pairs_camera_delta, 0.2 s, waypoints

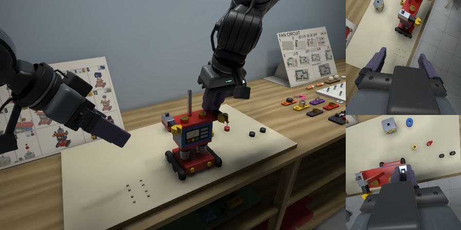R 102 -26 559, -12 64 76, 92 -22 32, 19. L -123 24 400, 52 47 72, 65 33 -68, 90. Base. Camera 430, -4 -88 -47

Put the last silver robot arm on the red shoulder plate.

R: position x=+0 y=+0 z=+0 rotation rx=+0.3 ry=-0.2 rz=+0.4 grip=+15 | L: position x=+0 y=+0 z=+0 | base forward=+0 left=+0 turn_left=+0.0
